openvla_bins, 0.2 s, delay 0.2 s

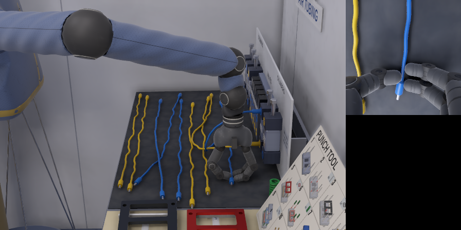R 180 192 1589, 3 93 36, 100 -3 -2, 4, tips 0 -15 159, 15 12 160, -15 12 161. Base. Camera 821, -3 -92 -40

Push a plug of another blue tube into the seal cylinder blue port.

127 119 124 128 128 128 3 128 128 128 128 125 128 128 128 128 128 128 128
